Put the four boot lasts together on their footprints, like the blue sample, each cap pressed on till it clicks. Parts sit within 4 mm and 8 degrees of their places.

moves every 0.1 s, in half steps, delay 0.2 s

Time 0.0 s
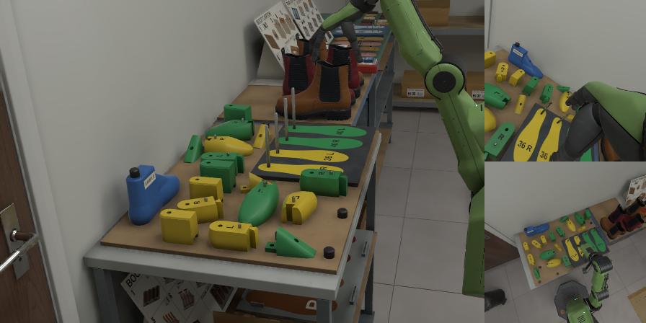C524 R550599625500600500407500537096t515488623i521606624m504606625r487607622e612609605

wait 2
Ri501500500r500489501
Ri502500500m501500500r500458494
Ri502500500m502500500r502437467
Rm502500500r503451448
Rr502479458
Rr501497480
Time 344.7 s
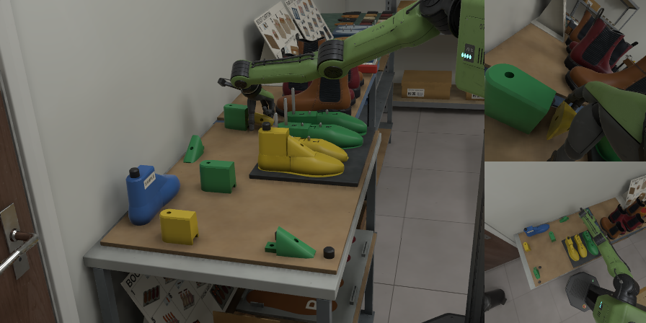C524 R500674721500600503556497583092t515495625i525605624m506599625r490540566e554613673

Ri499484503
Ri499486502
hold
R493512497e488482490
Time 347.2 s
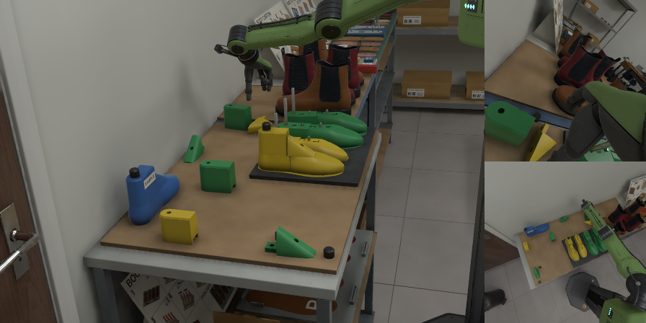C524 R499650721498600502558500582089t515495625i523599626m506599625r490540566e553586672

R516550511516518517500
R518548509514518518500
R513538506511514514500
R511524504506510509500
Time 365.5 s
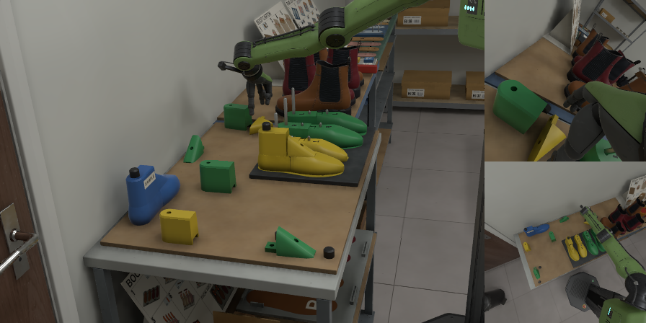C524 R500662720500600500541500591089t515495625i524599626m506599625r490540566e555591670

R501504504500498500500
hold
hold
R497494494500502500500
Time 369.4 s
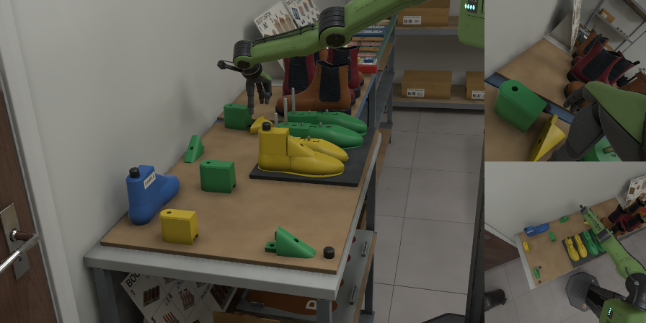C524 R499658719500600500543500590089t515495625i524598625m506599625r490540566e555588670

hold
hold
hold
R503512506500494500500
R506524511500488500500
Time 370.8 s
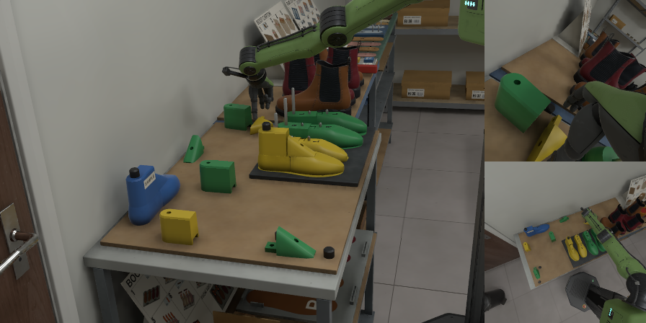C524 R500665722500600500534500594089t515495625i524599625m506599625r490540566e556589670

R495478485500508500500
R495480485500508500500
R498486490
R499494496500502500500
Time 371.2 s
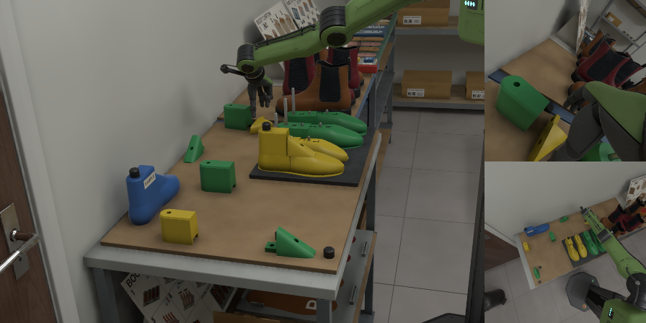C524 R499661719500600500538500592089t515495625i524599625m506599625r490540566e556589670

hold
hold
R500504500
R500518498e500518500
R500536498e500538500
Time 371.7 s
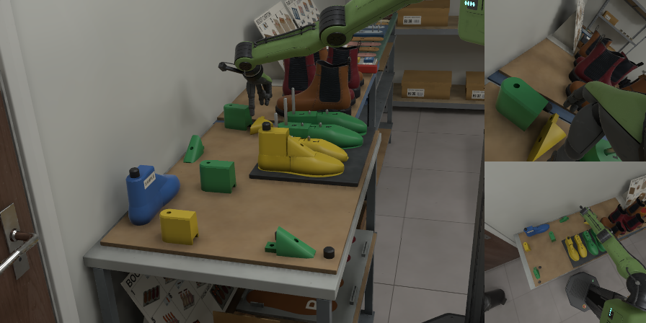C524 R499660719500600500540500592089t515495625i524599625m506599625r490540566e555589670

R500548500e500550500
R498548500e500548500
R500542500e500546502
R500528500e500532502
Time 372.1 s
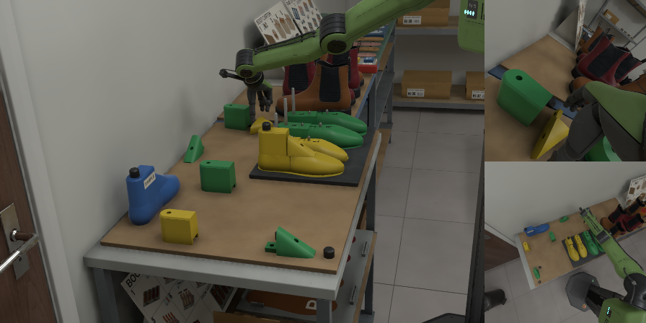C524 R499668718500600500540500592089t515495625i524599625m506599625r490540566e555598670

hold
hold
Ri500496501
hold
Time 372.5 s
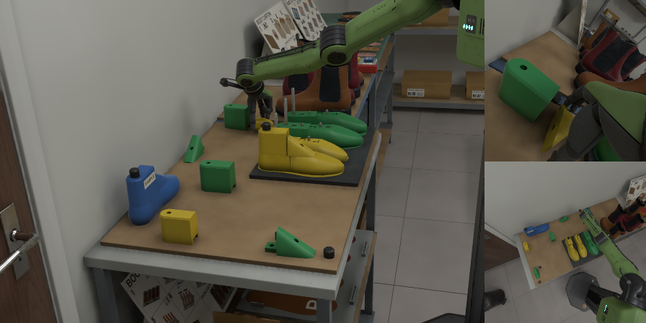C524 R499673719500600501540499592090t515495625i524601625m506599625r490540566e556602670

Ri500495501
R500502498
R500492498e498486498
R500474498i499495502e498468498
R500458498i499496501e498456498
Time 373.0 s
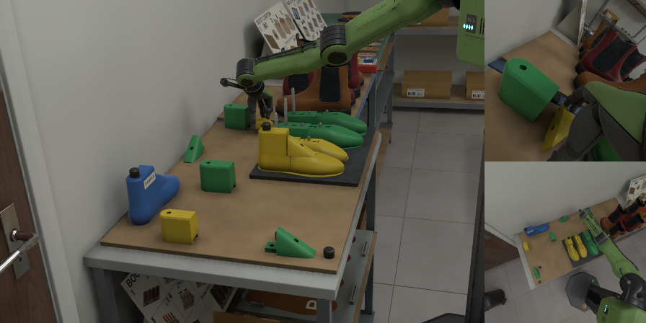C524 R499672719500600500540499592089t515495625i524599625m506599625r490540566e556601670

R502452498i500499500e500454500
R502458500i500502499e500458500
R502474500e500472500
R500492500i500502500
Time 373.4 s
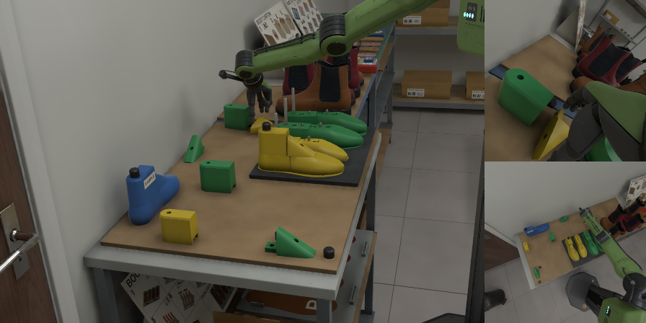C524 R499664718500600500540500592088t515495625i523596626m506599625r490540566e556592670

hold
hold
hold
hold
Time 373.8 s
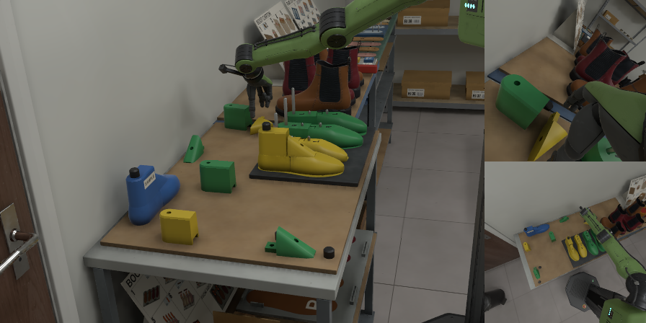C524 R499662718500600500540500592089t515495625i523599626m506599625r490540566e555591670

R506508509500498500500
R509518517500496500500
R507516513
R503506506
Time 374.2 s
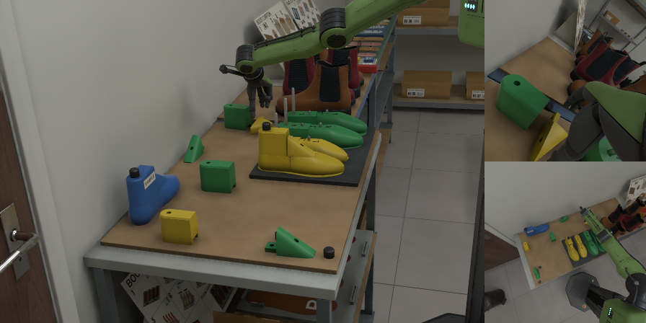C524 R500664720500600500538500592089t515495625i523598626m506599625r490540566e555590670

hold
R500498500
hold
hold
R496494491
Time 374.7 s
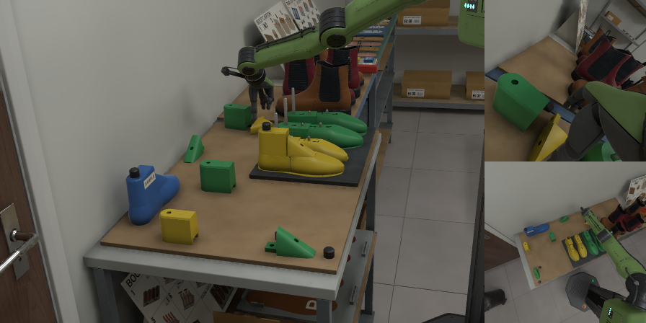C524 R500665721500600500538500593089t515495625i523598626m506599625r490540566e555590670

R493488483502502500500
R493490485
hold
hold
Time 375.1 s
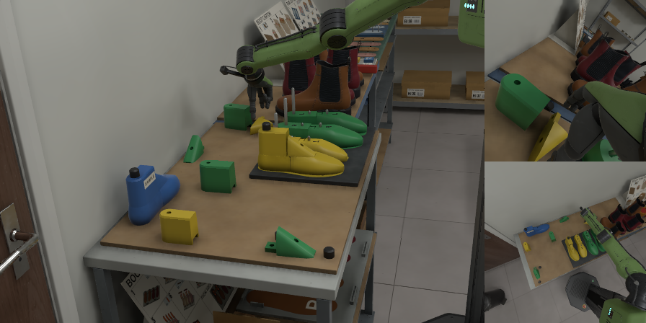C524 R499663719500600501538500592089t515495625i523598626m506599625r490540566e556591670

hold
R500504500
R500518498e500520500
R500534500e500536500
R500548500e500544500
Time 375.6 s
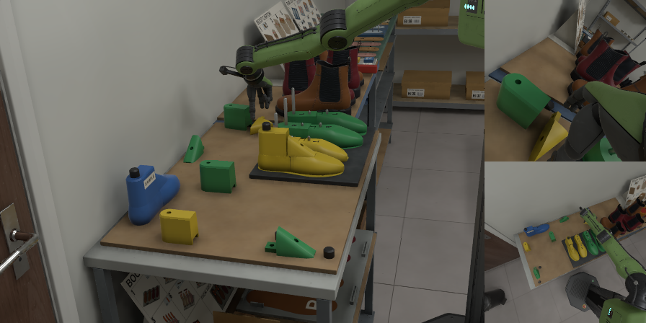C524 R499664718500600501539499592089t515495625i523598626m506599625r490540566e556593670

R500550500e500548500
R500544500e500544500
R500528498e500532500
R502522498
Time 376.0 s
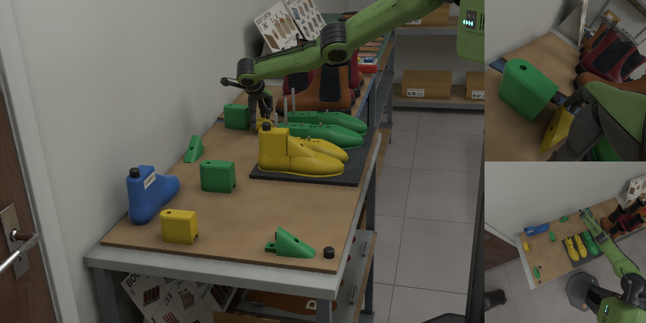C524 R499673719500600502539499592091t515495625i524604624m506599625r490540566e556603670

Ri499493502
Ri499491502
Ri499489502
Ri499487503
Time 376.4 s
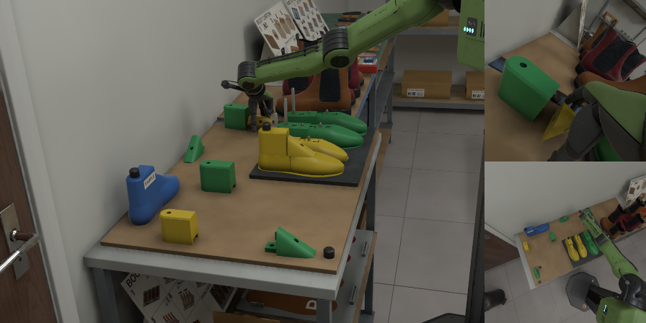C524 R500674719500600503539497592093t515495625i524606623m506599625r490540566e557605671

R495512497i499486503
R495504497i498486503e490482492
R495488497i498486503e490466492
R495468497e491454494
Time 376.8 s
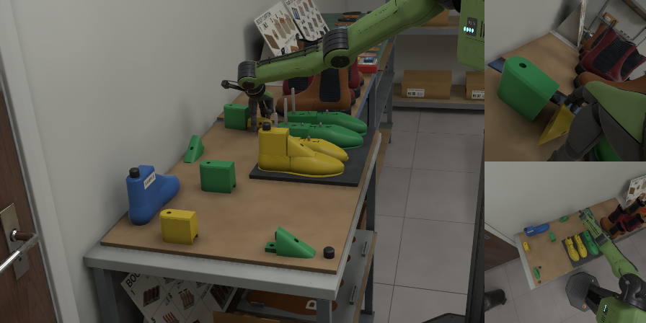C524 R500673719500600503539497592090t515495625i524600625m506599625r490540566e557605671

R495450497e493446497
R500446498i501500500e496448499
R502450500i501507499e498450498
R502456502i501508499e498454498
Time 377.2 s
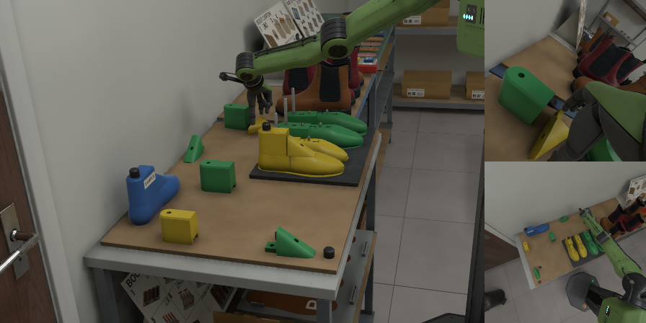C524 R499665718501600501539499592084t515495625i523590627m506599625r490540566e556595670

R500464500i500506499e500454498
R500480500i500503499e499470496
Re500488498
hold
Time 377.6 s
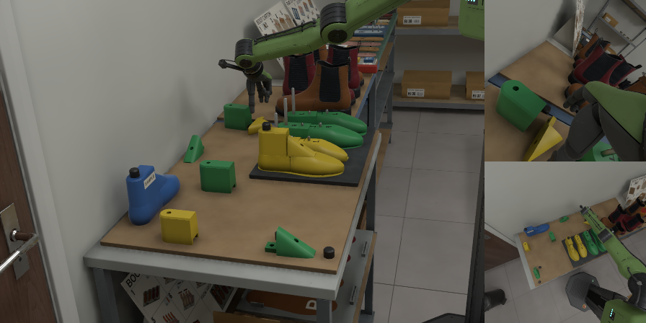C524 R499657719500600501539500592089t515495625i524598626m506599625r490540566e556586670

hold
R500498500
hold
R502492500e500492500
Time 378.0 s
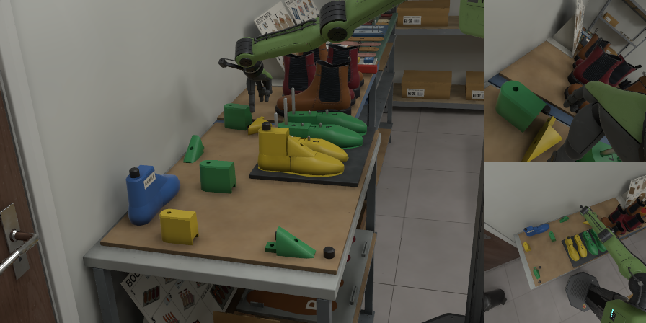C524 R499657719500600500539499592089t515495625i524599625m506599625r490540566e556586670

R500480500e500478500
R500464500e500466500
R500452500e500460502
R502450500e502456502
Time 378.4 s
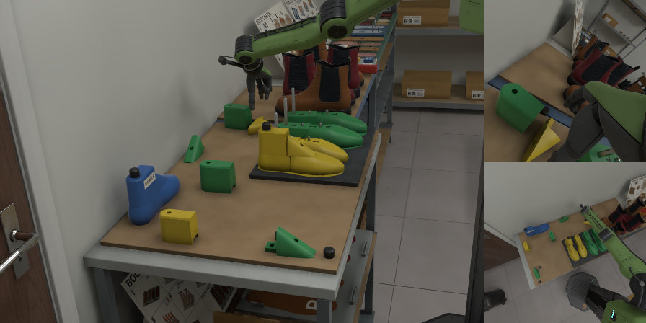C524 R499653719500600501539499592089t515495625i524599625m506599625r490540566e556582670

R502458498e500456500
R502474498e500466498
Re500484498
hold
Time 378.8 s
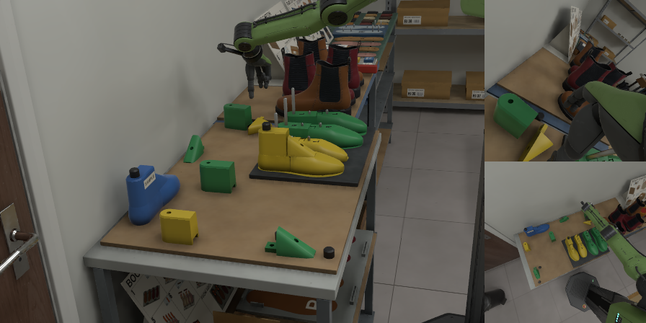C524 R499645719500600501539499592089t515495625i524599625m506599625r490540566e556573670

hold
hold
hold
B500500502
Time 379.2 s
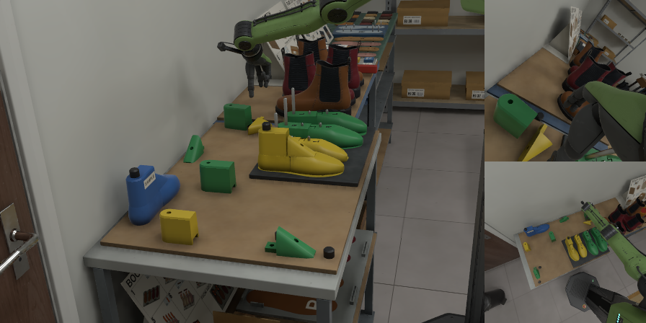C524 R499645718500600500539499592089t515495625i524599625m506599625r490540566e556573670

B500500509
B500500521
B500500535
R497498494 B500500546
B500500556
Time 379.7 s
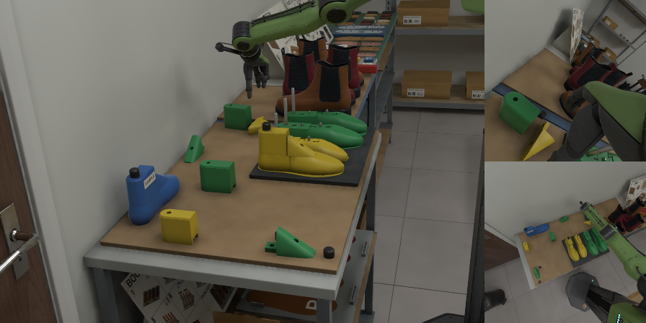C524 R495645713500600500535500594089t515495625i524599625m506599625r490540566e552573665

B500500564
R502500498 B500500571
B500500575
R500500498 B500500579
